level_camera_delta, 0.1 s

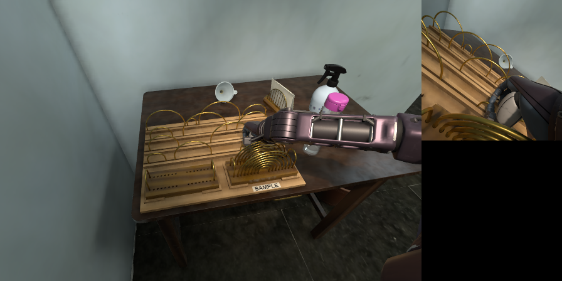R 111 453 422, -13 99 6, -18 -9 98, 0, tips 15 33 89, 16 44 91, 6 37 58, -8 34 52, -17 33 47. Base. Head -12 46. Camera 1243, 0 72 70, 100 0 0

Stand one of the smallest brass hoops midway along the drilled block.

R500490501500500500501t501510494i501491494m500500498r500500499l500500499 B500500500 E500500
